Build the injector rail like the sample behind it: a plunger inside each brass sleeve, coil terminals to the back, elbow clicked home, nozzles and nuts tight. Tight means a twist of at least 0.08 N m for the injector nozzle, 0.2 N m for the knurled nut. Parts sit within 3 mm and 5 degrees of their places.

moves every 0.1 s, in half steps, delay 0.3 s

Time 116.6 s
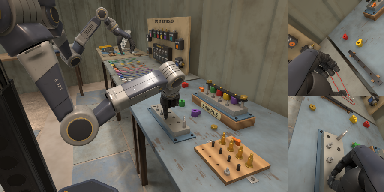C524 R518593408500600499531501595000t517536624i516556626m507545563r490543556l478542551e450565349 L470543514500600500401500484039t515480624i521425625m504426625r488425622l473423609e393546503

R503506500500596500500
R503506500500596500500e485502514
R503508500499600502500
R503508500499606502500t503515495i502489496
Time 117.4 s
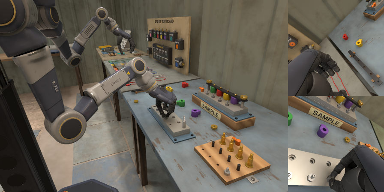C524 R519593407501600501596500472000t514536624i517552624m507545563r490543556l478542551e450565358 L470543513500600500401500484039t515480624i521425625m504426625r488425622l473423609e394546503

R503506502498552503500t506516494
R503506502500546503500
R505506504500544503500
R506506502500536503500e489494534
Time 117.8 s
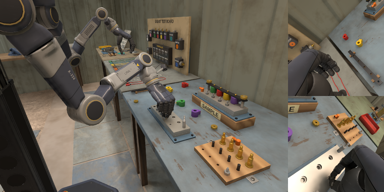C524 R518593407501600500560499420000t513536624i517552625m507545563r490543556l478542551e459560370 L470543514500600500401500484039t515480624i521425625m504426625r488425622l473423609e394546503

R506506502500520503500
hold
Rt507516494i501490496
hold
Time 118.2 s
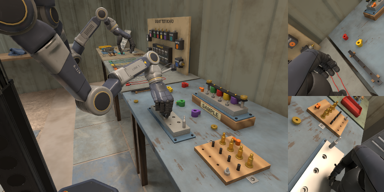C524 R518593407501600500535500406000t513536624i517552625m507545563r490543556l478542551e460557377 L470543513500600500401500484039t515480624i521425625m504426625r488425622l473423609e394546503

R505508504t504510497i501494498
R505514504500498503500t500502500i500499500
R505516504500494503500t499499500i500501500
R505516504500490503500t500498500i500503500
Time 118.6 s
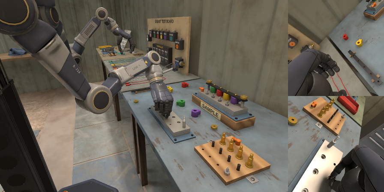C524 R518593407501600500533500406000t514535624i517552625m507545563r490543556l478542551e461557377 L470543513500600500401500484039t515480624i521425625m504426625r488425622l473423609e394546503

R505516504500476503500t501497500i500505500
R505516504500442503500t501494500i499511501m500500502r500499501l500499501
R505514504498412503500t502492500i498513501m500499505r500499502l500500503
R502512501498394503500t503491501i498511501m500499504r500498506l500499504
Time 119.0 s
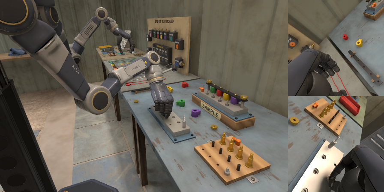C524 R518593407501600500538500408000t512534624i517552624m507545563r490543556l478542551e459558375 L470543513500600500401500484039t515480624i521425625m504426625r488425622l473423609e394546503

R500506503499388502500t502496500i499504500m500499507r500499504l501497504
R499504502500388500500t501502500r500499507l501498505
R500504503500392500500m500500505
R503504502500398500500i500499500
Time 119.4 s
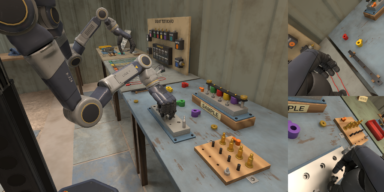C524 R519594407500600500587500451014t514526624i515566625m507544567r490541560l478541554e448565361 L470543514500600500401500484039t515480624i521425625m504426625r488425622l473423609e394546503

R504504501500404500500m499500502r500500502l500500502
R504504501502406501500
R503504500502408501500
R503504500501404498500
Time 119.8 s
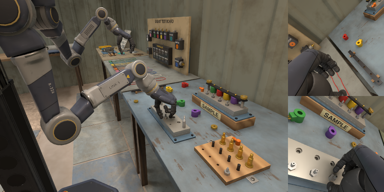C524 R518594408500600499596501527011t515528624i515565625m507543573r490541565l479539559e439567353 L470543514500600500401500484039t515480624i521425625m504426625r488425622l473423609e394546503

R503506500500398500500
R504506501500394500500
R504506501500390500500
R502504501500388500500
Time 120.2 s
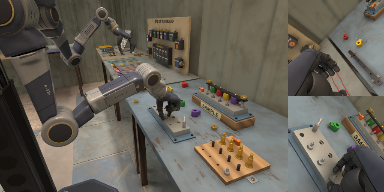C524 R518594408500600500555500583011t515528624i515565625m506543574r490541566l478539560e446566354 L470543513500600500401500484039t515480624i521425625m504426625r488425622l473423609e394546503

R503504500502388501500
R503504500500388503500
R504504498499388502500
R506504499500388500500
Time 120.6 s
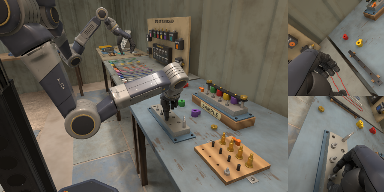C524 R518594408501600500476500597011t515528624i515565625m506543574r490541566l478539560e466560356 L470543514500600500401500484039t515480624i521425625m504426625r488425622l473423609e394546503

R506506502500388500500
R507506500500410500500
R506506499500454500500
hold
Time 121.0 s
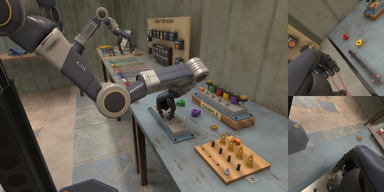C524 R518594408500600500412500547011t515528624i515565625m506543574r490541566l478539560e484546363 L470543514500600500401500484039t515480624i521425625m504426625r488425622l473423609e393546503

hold
hold
Rt500503500i500496500
R508506503
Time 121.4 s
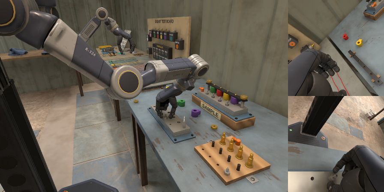C524 R518594408501600500402501518011t515528624i515565625m506543574r490541566l478539560e487543366 L470543514500600500401500484039t515480624i521425625m504426625r488425622l473423609e393546503

Rt500503500i500495500
Rt500503500i501495500
Ri500499500
Rt500503501
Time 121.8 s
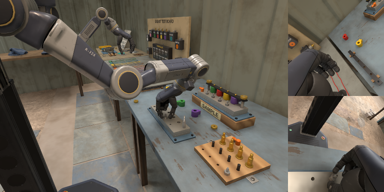C524 R518594408501600500402501518007t515531624i515562625m506543574r490541566l478539560e487542366 L470543514500600500401500484039t515480624i521425625m504426625r488425622l473423609e393546503

Rt500501500i500496499
Rt500506498i501490497m500500499r500500499l501500499
Rt501511496i503484495m501500497r500500497l501500497
Rt501514495i503482494
R507506500500520500500m500500497r500500497
R507506500500564500500m500500497r500500497l501500497
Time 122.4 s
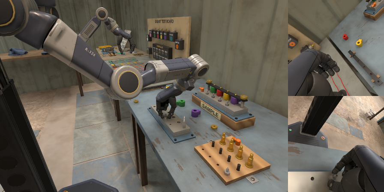C524 R518594408501600500402501518003t515533624i516560625m506543573r490541565l479539559e487543366 L470543514500600500401500484039t515480624i521425625m504426625r488425622l473423609e393546503

R506506502502598501500m500500497
R506504499502610501500m500500497r500500497
R506504499500612500500t501514495m500500497r500500497l500500498
R507504500500612500500
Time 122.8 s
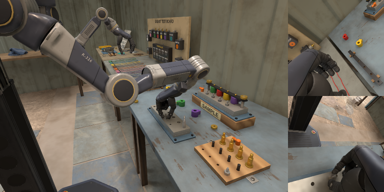C524 R518594408501600500417500556003t515533624i516559625m507543569r490540561l479539555e480550361 L470543514500600500401500484039t515480624i521425625m504426625r488425622l473423609e393546503

R507504500500610500500m500500497r500501497l500501498
R506504499500610500500
R506504499500610500500
R506504499500608500500i503485494m500501498r499501499l500501499
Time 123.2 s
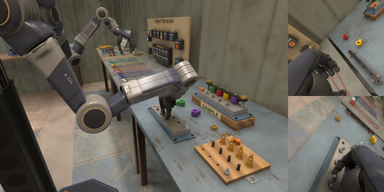C524 R518594408500600500487501599003t515533624i516559625m507544566r490540558l479539553e460562356 L470543514500600500401500484039t515480624i521425625m504426625r488425622l473423609e393546503

R506504499500604500500
R504504501501598498500
R504504501501594498500m500501499r500501499l500501499
R506504499500594500500
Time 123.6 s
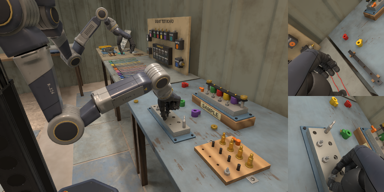C524 R518594408500600499563501578004t515533624i517558625m507544563r490542557l479541552e442567354 L470543514500600500401500484039t515480624i521425625m504426625r488425622l473423609e394546503

R506504499500594500500
R506504499500598500500t504515495i501487495
R504504498500604500500t506516496
R504504498500610500500
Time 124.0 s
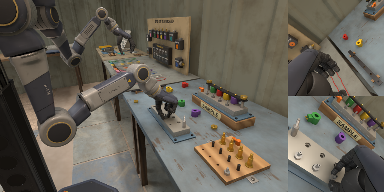C524 R518595408500600500598500519003t512533623i517557625m507545563r490542556l478542551e440567354 L470543513500600500401500484039t515480624i521425625m504426625r488425622l473423609e394546503

R504504498500612500500
R504504498500614500500t507516495i502488496r500501500
R504504498499614502500
R504504501499588502500
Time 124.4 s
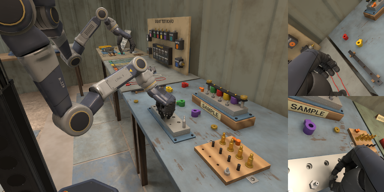C524 R518594408501600500582500442003t512533624i516557625m507545562r490542556l478542551e451564365 L470543514500600500401500484039t515480624i521425625m504426625r488425622l473423609e394546503

R504504501500542503500
hold
Rt508515495
hold
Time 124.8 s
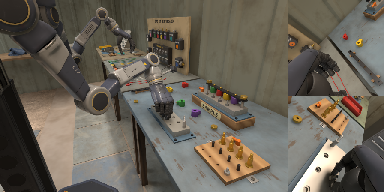C524 R518594408501600500534499406003t513534624i516558625m507545562r490543556l478542551e460558377 L470543514500600500401500484039t515480624i521425625m504426625r488425622l473423609e394546503

Rt503508498i501493498
Rt499500500i500499500
R504504501500496500500t498499500i500501500
R504504501500492500500t499497500i500502500
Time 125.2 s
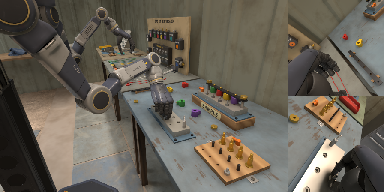C524 R518594408500600500534500406003t515533624i516558625m507545562r490543556l478542551e460557377 L470543513500600500401500484039t515480624i521425625m504426625r488425622l473423609e394546503

R504506501499470502500t500497500i500503500
R504506501500434500500i500503500
R503506500500408500500i499503500m500500502r500499501l500499501
R503504500500396500500t501499500i499503500r500500503
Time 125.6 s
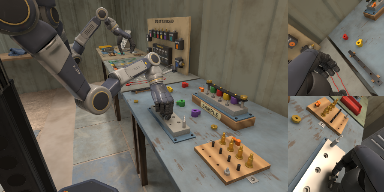C524 R519594408500600500544500410008t513530624i516560626m507545562r490543556l478542551e459559375 L470543514500600500401500484039t515480624i521425625m504426625r488425622l473423609e394546503

R503504500500390500500m500498507r500498506l501498505
R502504501500388500500m500499505l501499505
R502504501500392500500m500497505r500500503l500499503
R504504501500400500500m500499504r500500502l500500502
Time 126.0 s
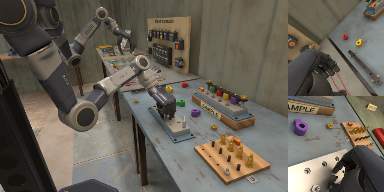C524 R519595408500600500593500464011t514529624i515564626m507545565r490542559l478540552e447565360 L470543513500600500401500484039t515480624i521425625m504426625r488425622l473423609e394546503

R504504501501406498500r500500502l500500502
R506504499501408498500l500500503
R503504500500408500500t501500500m499500502r500500502
R503506500500402500500
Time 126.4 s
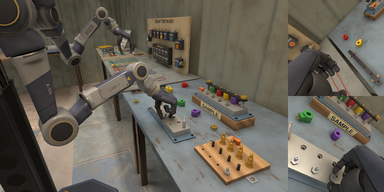C524 R518594408500600500592500539010t514529624i515565626m507542571r490541563l478539557e439567353 L470543514500600500401500484039t515480624i521425625m504426625r488425622l473423609e394546503

R503506500500396500500m500501502r500499501l501500501
R504504501500392500500r500499501
R503504500500390500500m500501501
R503506500499388502500
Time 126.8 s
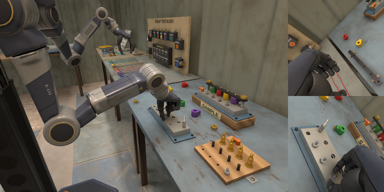C524 R518594408500600500543500590010t515529624i515565626m506542573r490541565l478539559e446566355 L470543514500600500401500484039t515480624i521425625m504426625r488425622l473423609e394546503

R503506500499388502500
R504504498500388500500
R504504498502388501500
R504504501500388500500
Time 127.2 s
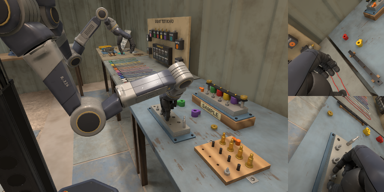C524 R518595408500600499462501593010t515529624i515565626m506543574r490540566l479539559e467559357 L470543513500600500401500484039t515480624i521425625m504426625r488425622l473423609e393546503

R506506502500390500500
R507506500499418502500
R507506500499464502500
hold
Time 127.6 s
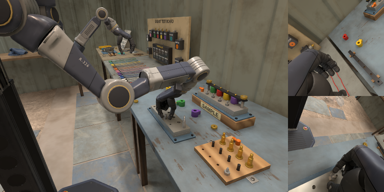C524 R518594408501600500406501534010t515529624i515565626m506543574r490540566l479539559e485545364 L470543514500600500401500484039t515480624i521425625m504426625r488425622l473423609e393546503

hold
Ri500498500
Rt500505500i501494500
hold
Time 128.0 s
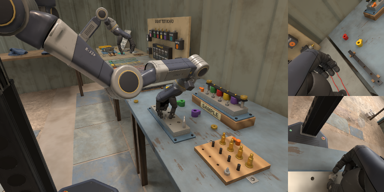C524 R518594408500600500402500518010t515529624i515565626m506543574r490540566l479539559e487542366 L470543513500600500401500484039t515480624i521425625m504426625r488425622l473423609e393546503

Ri501494500
Rt500504500i500499499
Rt500504500
Rt500503499i500493498
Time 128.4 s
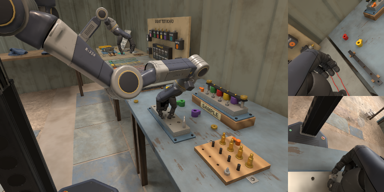C524 R518594408500600500402500518004t515533624i516561626m506543574r490540566l479539559e487542366 L470543514500600500401500484039t515480624i521425625m504426625r488425622l473423609e393546503

Rt501508497i502487497m500500498r500500498l500500498
Rt501513495i503481494m500500497r500500497
R506506502500528500500t501514495m500500497l501500497
R506506502500572500500t501515495m500500497r500500497
R507504500502602501500m500500497r500500497l501501498
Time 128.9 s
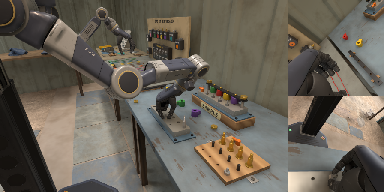C524 R518594408500600500402500518002t515534624i516559626m506543573r490540565l479539558e487543366 L470543514500600500401500484039t515480624i521425625m504426625r488425622l473423609e393546503

R507504500503610500500t502515495m500500497l500500498
R507504500500612500500m500500497r500500497l500500498
R507504500500612500500
R507504500500610500500m500500497r500501497l500501498
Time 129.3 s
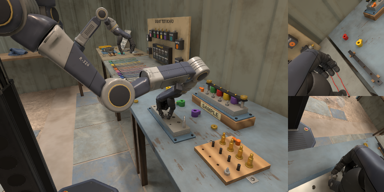C524 R518595408500600500427500568001t514535624i516558626m506544569r490540561l479540556e475554359 L470543513500600500401500484039t515480624i521425625m504426625r488425622l473423609e393546503

R506504499500610500500
R506504499500610500500m500500497l500501498
R506504499500608500500r499501498l500501498
R506504499501604498500
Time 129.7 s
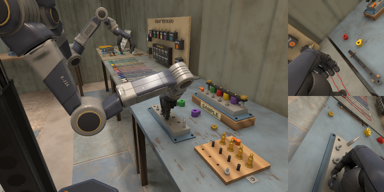C524 R518595408500600499501501600001t515535624i517558626m506544566r491541558l479540553e454564356 L470543514500600500401500484039t515480624i521425625m504426625r488425622l473423609e393546503

R506504499501598498500t503515495m500501498r499501499l500501499
R506504499500594500500
R506504499500592500500
R506504499500592500500
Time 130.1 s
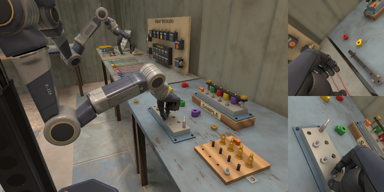C524 R518595408500600500573500569001t515534624i517558626m506544564r490542556l478541551e439567353 L470543514500600500401500484039t515480624i521425625m504426625r488425622l473423609e394546503

R506504499500598500500
R506504499500608500500
R506504499500612500500
R506504499499612502500
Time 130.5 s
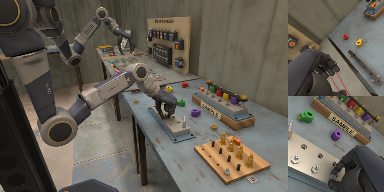C524 R518595408500600500600500506002t515534624i517557626m506545562r490542556l478542551e442567356 L470543513500600500401500484039t515480624i521425625m504426625r488425622l473423609e394546503

R506504499499612502500
R504504498499612502500
R503504500499580502500
R504504501499534502500t506516495i502486495r500501500
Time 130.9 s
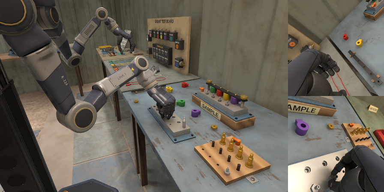C524 R518595408500600500572500431002t514534624i517557625m506545562r490542556l478542551e455562370 L470543514500600500401500484039t515480624i521425625m504426625r488425622l473423609e394546503

hold
hold
Ri501487495
R504504501500498503500t502507498i501494498
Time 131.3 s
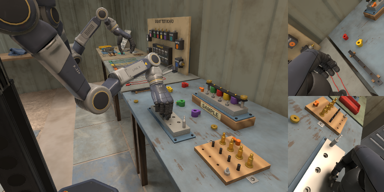C524 R518595408501600499534499406002t513534624i517557626m506545562r490542556l478542551e460557377 L470543514500600500401500484039t515480624i521425625m504426625r488425622l473423609e394546503

R504504501502494501500t499500500i501500500
R504504501500484500500t499498500i500502500
R506504499500452500500t500497500i500502500
R504506501499420502500t500496500i499503500
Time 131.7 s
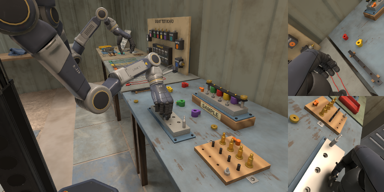C524 R518595408500600500535500406003t514533624i516558626m506545562r490543556l478542551e460558377 L470543514500600500401500484039t515480624i521425625m504426625r488425622l473423609e394546503

R503506500499400502500t501496500i500506500m500500502r500499502l500499501
R502504501500392500500t501496500i499505500m500499507r500500504l500500503
R502504501502390501500t501499500m500499505r500499504l500499504
R502506501500390500500t501501500m500499508r500498507l501498506
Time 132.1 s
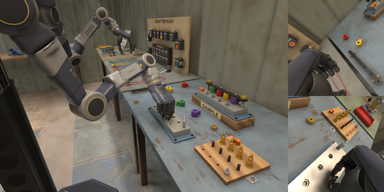C524 R519595408500600500571500430008t514529624i516561626m506545562r490543556l478542551e453563366 L470543514500600500401500484039t515480624i521425625m504426625r488425622l473423609e394546503

R503506500500396500500t500502500r500498505
R503504500500404500500m500500505r500499504l500499502
R504504501500406500500i500500499r500500502l500500502
R504506501501406498500m500500502r500500502
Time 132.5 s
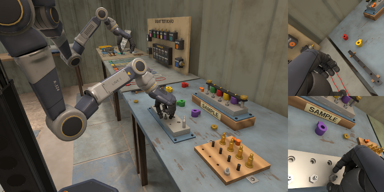C524 R518595408500600500600500504012t515528624i515565626m506543570r490541562l478540556e440567355 L470543513500600500401500484039t515480624i521425625m504426625r488425622l473423609e394546503

R506506499501406498500
R503506500500400500500
R503504500500394500500
R503504500500392500500
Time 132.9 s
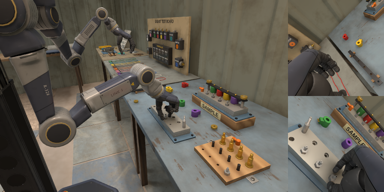C524 R518595408500600500573500568011t515529624i515565625m507543574r490540566l478539559e441567354 L470543514500600500401500484039t515480624i521425625m504426625r488425622l473423609e394546503

R503504500500390500500e581476498
R503504500499388502500
R504504498499388502500
R503504500502388501500
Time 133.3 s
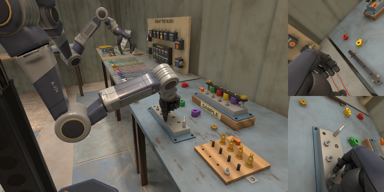C524 R518595408501600500504500600011t515529624i515565625m507543574r490540566l478539559e459563355 L470543514500600500401500484039t515480624i521425625m504426625r488425622l473423609e394546503

R504504501502388501500
R504506501500388500500
R507506500500400500500
R507506500499440502500
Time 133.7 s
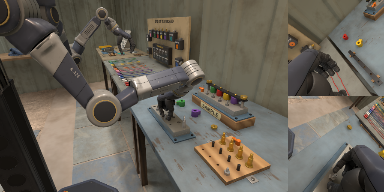C524 R518595408500600500428500569011t515529624i515565625m507543574r490540566l478539559e479550359 L470543513500600500401500484039t515480624i521425625m504426625r488425622l473423609e393546503

hold
R506508499500498500500
R507506500
Rt500505500i500497501
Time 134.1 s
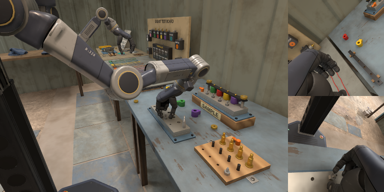C524 R518594408500600500402500518011t515529624i515565625m507543574r490540566l478539559e487542366 L470543514500600500401500484039t515480624i521425625m504426625r488425622l473423609e393546503

hold
Rt500505500i500496500
Rt500505500i500494500
Rt500504500i500494500
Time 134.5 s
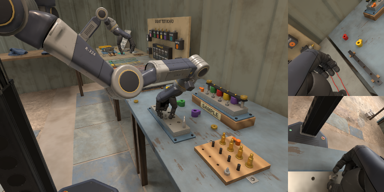C524 R518594408500600500402500518008t515531624i515564626m507543574r490540566l478539559e487542366 L470543513500600500401500484039t515480624i521425625m504426625r488425622l473423609e393546503

Rt500501500i500498500
Rt501506498i501494498m500500499r500500499
Rt501512495i502488495m500500497r500500497l501500498
R506508502500510500500t502516494i503484494
